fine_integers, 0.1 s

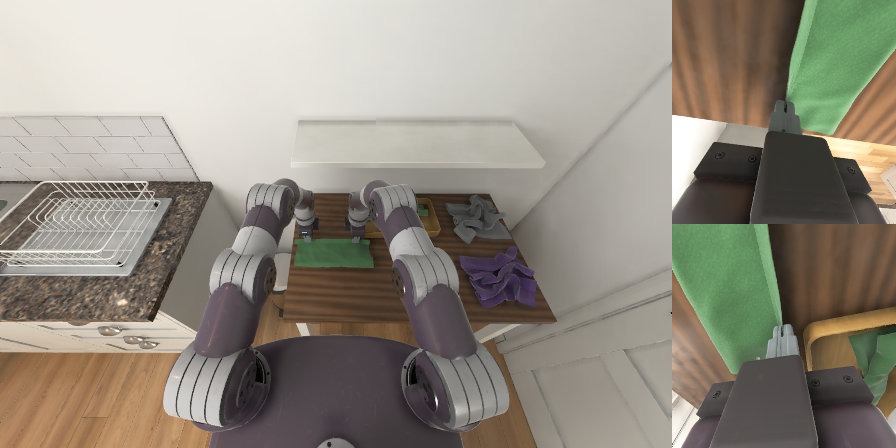R 568 -77 41, 1 0 -100, 100 1 1, 2. L 570 110 40, 0 1 -100, -100 0 0, 2. Base. Head 0 52. Camera 20 0 844, 61 0 -79, 0 -100 0
56797,-7704,4052,22092,22243,178,178,57004,11040,4021,-22127,22227,121,182,0,0,0,9,9085

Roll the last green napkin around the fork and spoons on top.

56712,-7687,3648,22089,22242,175,0,56932,11047,3715,-22176,22277,229,0,-2,-18,0,15,9082
